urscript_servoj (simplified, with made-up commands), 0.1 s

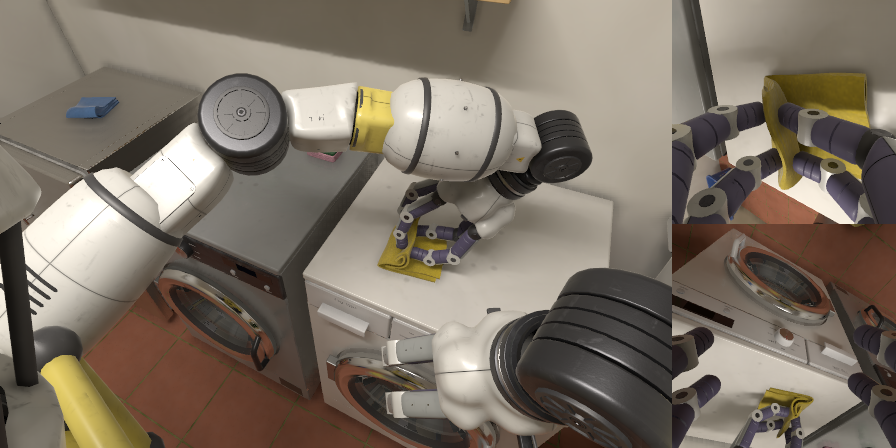R joints 115 38 -79 127 105 -84 -42, 499 -97 151, 25 24 -94, -70 71 0, 149, tips 29 -87 234, 29 87 235, -29 88 235, -29 -88 234. L joints 114 -2 -119 57 -64 113 -27, 748 144 58, -22 52 -82, 18 -81 -56, 8, tips 30 4 230, 29 -30 233, -29 -11 237, -29 22 231. Torso joints 440. Camera 230 -129 704, 49 48 -73, 67 -74 -4
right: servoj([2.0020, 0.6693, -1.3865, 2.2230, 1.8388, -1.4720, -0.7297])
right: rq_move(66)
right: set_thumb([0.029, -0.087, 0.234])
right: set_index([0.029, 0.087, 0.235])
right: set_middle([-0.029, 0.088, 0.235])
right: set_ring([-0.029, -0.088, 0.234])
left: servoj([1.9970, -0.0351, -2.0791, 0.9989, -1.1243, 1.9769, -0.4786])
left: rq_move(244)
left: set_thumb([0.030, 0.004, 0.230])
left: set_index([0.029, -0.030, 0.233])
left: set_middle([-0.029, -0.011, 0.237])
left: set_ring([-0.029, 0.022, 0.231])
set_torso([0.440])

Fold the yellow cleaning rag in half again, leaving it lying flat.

right: servoj([2.0015, 0.6700, -1.3865, 2.2227, 1.8387, -1.4719, -0.7307])
right: set_thumb([0.029, -0.088, 0.235])
right: set_index([0.029, 0.088, 0.235])
right: set_ring([-0.029, -0.087, 0.235])
left: servoj([1.9930, -0.0380, -2.0686, 0.9893, -1.1231, 1.9590, -0.4712])
left: rq_move(255)
left: set_thumb([0.029, -0.010, 0.223])
left: set_index([0.029, 0.000, 0.221])
left: set_middle([-0.029, 0.029, 0.215])
left: set_ring([-0.029, -0.006, 0.221])
